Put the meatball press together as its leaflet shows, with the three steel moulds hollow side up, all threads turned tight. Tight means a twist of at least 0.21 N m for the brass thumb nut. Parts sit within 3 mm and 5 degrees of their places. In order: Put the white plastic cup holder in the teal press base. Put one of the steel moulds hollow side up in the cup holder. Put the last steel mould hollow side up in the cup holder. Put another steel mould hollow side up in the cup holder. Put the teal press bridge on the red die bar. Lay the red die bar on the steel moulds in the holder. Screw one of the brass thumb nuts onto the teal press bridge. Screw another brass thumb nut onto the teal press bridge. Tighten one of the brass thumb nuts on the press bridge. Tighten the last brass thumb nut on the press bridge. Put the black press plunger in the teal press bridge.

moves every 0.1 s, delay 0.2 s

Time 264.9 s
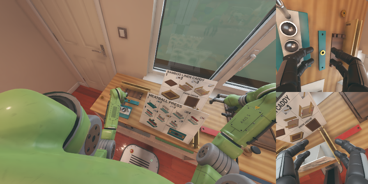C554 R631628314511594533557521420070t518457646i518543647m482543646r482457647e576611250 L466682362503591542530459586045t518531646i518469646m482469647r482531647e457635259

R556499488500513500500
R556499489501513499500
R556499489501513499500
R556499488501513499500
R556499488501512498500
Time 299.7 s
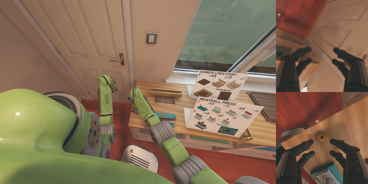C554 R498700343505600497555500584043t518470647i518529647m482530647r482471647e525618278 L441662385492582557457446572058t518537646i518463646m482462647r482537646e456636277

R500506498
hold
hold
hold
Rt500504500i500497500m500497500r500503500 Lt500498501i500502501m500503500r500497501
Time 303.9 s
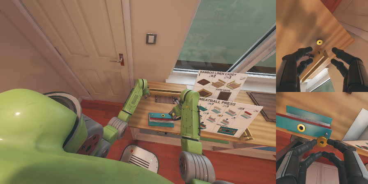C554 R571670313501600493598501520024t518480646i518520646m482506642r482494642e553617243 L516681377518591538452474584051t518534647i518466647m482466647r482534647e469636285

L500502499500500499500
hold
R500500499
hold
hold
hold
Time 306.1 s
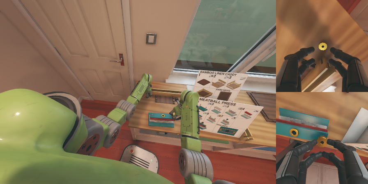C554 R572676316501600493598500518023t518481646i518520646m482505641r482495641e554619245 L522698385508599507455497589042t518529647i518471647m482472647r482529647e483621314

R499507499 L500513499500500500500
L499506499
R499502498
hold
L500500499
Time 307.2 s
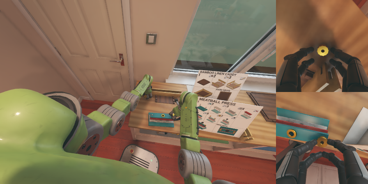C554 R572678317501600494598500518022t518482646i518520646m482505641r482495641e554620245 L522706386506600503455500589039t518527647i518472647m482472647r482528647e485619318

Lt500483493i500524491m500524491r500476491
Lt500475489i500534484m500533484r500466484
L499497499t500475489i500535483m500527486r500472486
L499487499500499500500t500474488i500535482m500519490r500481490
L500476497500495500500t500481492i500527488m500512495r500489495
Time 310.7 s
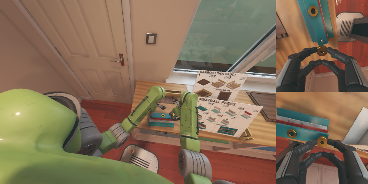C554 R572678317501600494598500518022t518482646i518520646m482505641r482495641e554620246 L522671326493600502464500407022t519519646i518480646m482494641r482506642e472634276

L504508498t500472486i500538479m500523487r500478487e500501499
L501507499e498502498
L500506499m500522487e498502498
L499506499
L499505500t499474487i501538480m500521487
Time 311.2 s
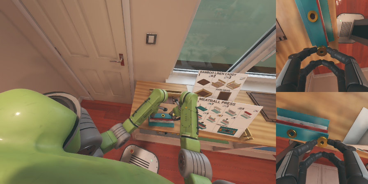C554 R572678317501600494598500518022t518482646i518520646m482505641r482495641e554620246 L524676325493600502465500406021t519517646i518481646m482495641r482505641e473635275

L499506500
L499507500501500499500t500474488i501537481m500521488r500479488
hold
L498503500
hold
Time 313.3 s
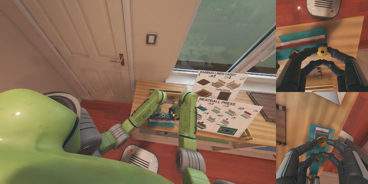C554 R568678322494600501486500401022t519481646i518520646m482505641r482495641e555630248 L531678327503600505416500555021t520519647i518482646m482495642r482505642e472633275

R503501507500560501500 L508501496501556499500i501534483r500480488
R505501506500560501500 L508501494500556499500
R506501505500560501500 L506501493500557499500
R507501504500560501500 L505501492500557499500
R507501502500560501500 L504501491500557499500t499473488m500519489r500481489
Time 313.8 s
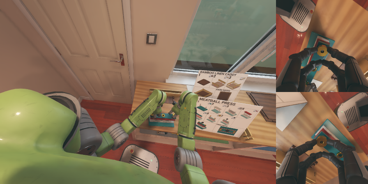C554 R571678325497600506411501454022t519481646i518519646m482505641r482495641e555635249 L532678325506600501490500600021t520519646i518481646m482495642r482505642e472629274

R508501500500560500500 L502501491500557499500
R508501499500560500500 L501501491500557499500t498475489i500534483m500518490
R507501497500560501500 L499501491499556500500t498476489i500534483m500517490r500482490e499488499
R507501495500560501500 L497501491499557500500t498477490i500533484m500516491r500483491e500487499
R506501493500560500500 L496501492499557500500t499478490i500532484r500484491e499488499
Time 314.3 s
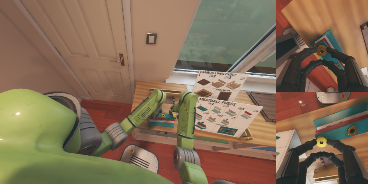C554 R575678325504600505416501554022t519480647i518519646m482505641r482495641e556638250 L531678321504600496578500563021t519518646i518480646m482495642r482505642e471625274

R504500492501560500500 L495500493499557500500i500532485m500515492r500485492e499490498
R503500491501560500500 L493500494499557500500t499479491i500531485
R501500491500560500500 L493501496499557500500
R499500491500561500500 L493501498499557500500e500498500
R497500491500561499500 L492500500499557500500i500531486m500514492e500501500
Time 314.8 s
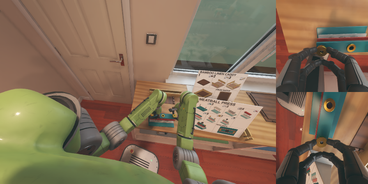C554 R576679321506600499505500600022t518480647i518519646m482505641r482495641e555640250 L527679320498600494595500468021t519518646i518480646m482495642r482505642e470620273

R496500492500560499500 L493500502499556500500r500486492
R495500493500556500500 L494500503500552501500i499530486m500514493e500499500
R496500496500537500500 L495501501500535501500t500480491i499530486m500513493r500486493e500502500
R498500498
R499500499500503499500 Li499529487r500487493
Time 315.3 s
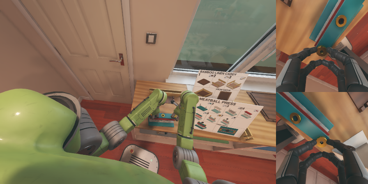C554 R574678318503600494583501555022t518480647i518519646m482505641r482495641e555640250 L525678323494600498536501407022t519518646i518480646m482495642r482505642e470619273

hold
hold
R500500499500498500500t500522491i500470486m500483491r500517491 L497501498499498500500t499485494i499523491m500510495r500490495
R500500499500495500500t500508498i500489497m500494498r500506498 L497501498499495500500t500495499i500508498m500503499r500496499
R500500500500491500500t500499500i500500501m500501500r500499500 L497501497500491500500t500501500i500499500m500499500r500501500
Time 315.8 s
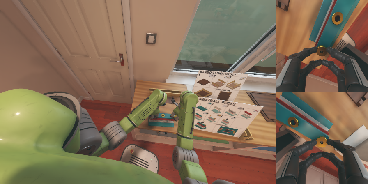C554 R574678318503600494584500554023t518480647i518519646m482505641r482495641e555640250 L525678323494600498535500406022t519518647i518480647m482495642r482506642e470619273

R501500501499485499500t500499500i500501500 L498501496500485501500t500501500i500499500m500499500r500501500
R502501502499470499500t500499499i500501499m500501499r500499499 L500501494500469501500t500501500i500498500m500499500r500502500
R503500504500454500500t500499499i500502499m500502499r500498499 L503500494500453500500t500502500i500499500m500498500r500502500
R504499506500445501500t500495499i500505499m500508501r500492501 L505500494500444499500t500505500i500496500m500492501r500508501
R503499507500444500500t500493500i500508500m500515504r500485504 L507499495500442499500t499509499i500492500m500484503r500516503
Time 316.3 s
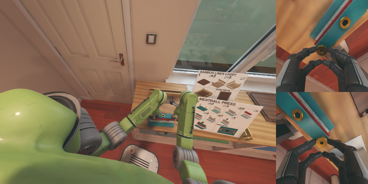C554 R575678319506600496554501584029t518477646i518522646m482508642r482492641e555640250 L525678321495600496571500430028t519521647i518477647m482492643r482508643e470622273

R501500508501444500500t500495500i500505500m500516504r500484504 L508499496500441500500t499507499i500494499m500484503r500516503
R499499508501444500500t500499500m500512503r500488503 L508500498499441500500t499502499i500498499m500488502r500512502
R497499507500444500500r500493502 L508500501500442500500t500499500i500501500m500493501
R495499506500444500500m500504501r500496501 L507499502500442500500r500503501
R494500505500444500500i500500501 L506499503500442500500r500502501
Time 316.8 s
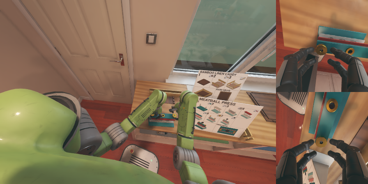C554 R576678323506600502458500591040t518472646i518528646m482525646r482475646e555638250 L529678320502600493597500526041t518528646i518471646m482474646r482526646e471628274

R493500504500444500500 L506500505500442499500
R492499503500444500500r500499500 L505500506500442499500
R492499502500444500500 L503499507500442500500
R492499500500444501500 L501499508500442500500
R491499498500443501500 L499499508500441500500
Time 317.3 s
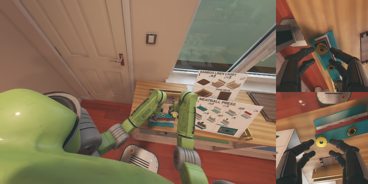C554 R572678326501600506401500513040t518472646i518528647m482527647r482472646e555636249 L533678323507600498527500596040t519528646i518472647m482473646r482528647e472634275

R492499496501444500500 L497500507500441500500
R492500495501444500500 L496500507500441500500
R493499494500444500500 L495499506500442500500
R494499493500443500500 L493499505500442500500
R496499491500444500500 L492500504500442500500
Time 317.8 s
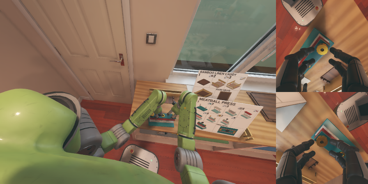C554 R568678324495600504436500423040t518472646i518528647m482528647r482472646e554633248 L531678327505600505430500571040t519528646i518472647m482473646r482528647e473637275

R498500491500444501500 L491500503500442500500
R499500491500444501500 L491499501500442500500
R501499491500443500500 L491500498500442500500
R502499491500443500500 L492500497500442500500
R504499492500444500500e500494500 L492500495500442500500e500499500
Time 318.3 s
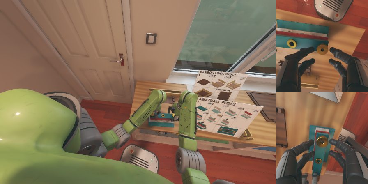C554 R567678320493600497531500405040t518472646i518528647m482528647r482472646e554628247 L527678329498600507403500475040t519528646i518472647m482473646r482528647e473640276

R505499494500444500500e500500501 L493499494500442500500e499495499
R506499495500448500500 L494499493500446500500
R504500497500466500500 L496500495500465500500
R501500498500486500500
L500499499500498500500
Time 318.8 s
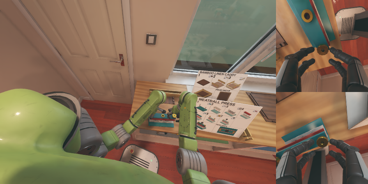C554 R570679317497600493593500464040t518472646i518528647m482528647r482472646e554626247 L524679326494600503461500408040t519528646i518472647m482473646r482528647e473641276

hold
Rt500502500i500496499m500497500r500502500 Lt500498500i500503500m500502501r500497500
Rt500508500i500491499m500492500r500508500 Lt500492500i500509500m500507501r500491500
Rt500511500i500488500m500488500r500512500 Lt500488500i500512500m500511500r500488500
Rt500511500i500490500m500490500r500511500 Lt500497500i500502499m500503499r500498499
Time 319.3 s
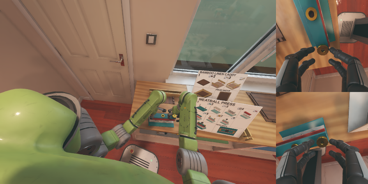C554 R570679317498600493594500466030t518477646i518523646m482523647r482477646e554626247 L524679326494600503462500407030t519523647i518477647m482476647r482523647e473640276

Rt500503498i500492497m500493497r500506497 Lt500494497i500509496m500509496r500491496
Rt500512494i500478490m500483491r500517492 L499500500t500484493i500523489m500521490r500479490
Rt500522489i500465481m500472484r500527484 Lt500475488i500535482m500532483r500468483
Rt500523489i500465481m500476486r500524486 Lt500475488m500525486
R498499499500504500500t500526488i500462480m500479489r500521489 L500499500500504500500t500472487i500535482m500521489r500479489
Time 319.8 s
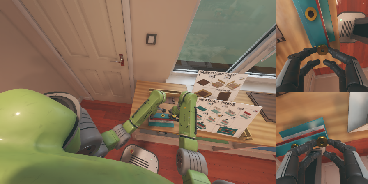C554 R570680317498600493594500466024t518480646i518520646m482505640r482494641e554626247 L524679326494600503462500407023t519521646i518482645m482494640r482505640e473641276

R496499501500523500500 L501499502500523500500r500480489
R494499503501544500500r500521489 L503499505500544500500t500473488e500494499
R493499505501556500500r500521488 L505499506501556500500e500494499
R494499506500558500500 L507499505501558500500e499495499
R496499507500559500500 L508499503500559500500e499495499
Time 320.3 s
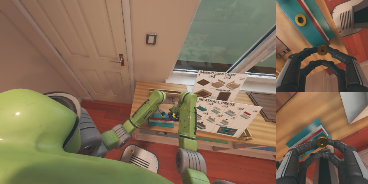C554 R568680318494600496565500424023t518481645i518520646m482504641r482494641e554630247 L525680328495600505421500438023t519520646i518482645m482495641r482505641e473639275

R497499508500559499500 L508499502500559500500
R499499508500559500500 L508499500500558499500
R500499508500559500500 L508499498500558499500
R502499507500559500500 L507499496500558500500
R504499507500558500500 L506499495500558500500
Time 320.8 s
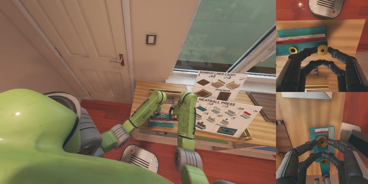C554 R568680323493600502466500406023t518481645i518520646m482504641r482494641e554635249 L530680328503600506407500538023t519520646i518482645m482495641r482505641e472637275

R505499505500559500500 L505499494500559500500
R506499504500559499500 L504499492500559500500
R507499503500559499500 L503499492500559500500
R508499501500558500500 L501499491500558499500i500537481r500479488
R508499499501559500500 L499499491500559499500
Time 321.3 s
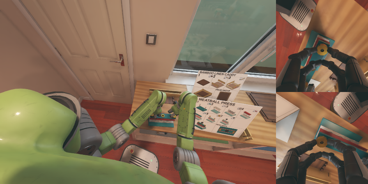C554 R571680326499600507402500482023t518481646i518520646m482504641r482494641e555639250 L532680325506600501486500599022t519519646i518481646m482495641r482505641e472634275

R508499498500559500500 L498499492500559500500
R507499496500559500500 L496499492500559500500
R506499494500559500500 L494499493500559500500
R505499493500559500500 L493499495500558500500
R503499492500559500500 L492499496500558500500e499486499
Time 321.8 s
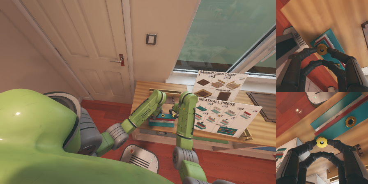C554 R575680324505600505435500576023t518481646i518519646m482504641r482494641e555641250 L531680321504600495579500561022t519519646i518480646m482495641r482505641e471629274

R501499492500559500500 L492499498500559500500e499485499
R500499491500559500500 L491499499500559500500e499489499
R498499491500559500500 L491499501500559500500
R496499492500559500500 L492499503500559500500i501538479
R495499493500559500500 L493499505500559500500
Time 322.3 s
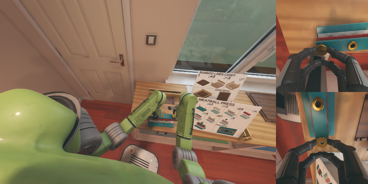C554 R576681320507600498534500594023t518481646i518520646m482504641r482494641e555643250 L526680320497600494593500462023t519519646i518480646m482495641r482505641e470624273

R494499494500555500500 L494499505500555500500
R496499496500535500500 L496499504500535500500
R498499498500514500500 L498499502500514500500
hold
hold
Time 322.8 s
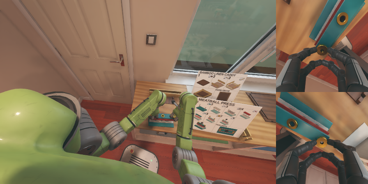C554 R574681317503600494588500547023t518481646i518519646m482504641r482494641e555642250 L524680322493600497543500410022t519519646i518481646m482495641r482505641e470620273

R500499499500498500500t500520491i500471487m500484491r500516491 L500499499501498500500t500480491i501529486m500516491r500484491
R500499500500495500500t500507498i500489497m500494498r500506498 L500499499501495500500t500493498i500511497m500506498r500494498
R501499500500491500500t500499500i500501500m500501500r500499500 L500499498500490499500t500501500i500500501m500499500r500501500
R502499501500485500500t500499500 L501499497500484499500t500501500i500499500
R503499502500467500500t500499499i500501499m500501499r500499499 L503500495500467500500t500501499i500498499m500499499r500501499
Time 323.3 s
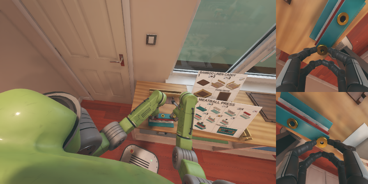C554 R574680317504600494584500554027t518479646i518521647m482506642r482493642e555642250 L524680322494600497552500414026t519522647i518479647m482493642r482507642e470621273

R504499505500449500500t500499500i500502500m500502500r500498500 L505500494500450500500t500501500m500498500r500502500
R504500506500440500500t500495500i500505500m500508501r500492501 L507500495500440500500t500505500i500495500m500492502r500508502
R503499508500439500500t500493500i500507500m500516503r500485503 L508500496500438500500t500507500i500492500m500485503r500515503
R501499508500438500500t500493500i500504500m500516504r500485504 L508500497500438500500t500504500i500494500m500485504r500516504
R499499508501438500500t500498500m500513503r500489503 L508499499500438499500i500498500m500488503r500512503
